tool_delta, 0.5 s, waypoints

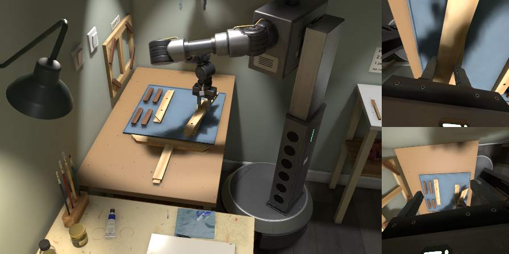R 13 712 1898, 0 100 0, 100 0 -2, 110. L 72 1085 1536, 0 100 0, -91 0 41, 39. Base. Camera 1163, 0 62 79, 100 -1 0

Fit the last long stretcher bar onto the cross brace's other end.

R499500500500500500500 L698513500500501559490 B500500500
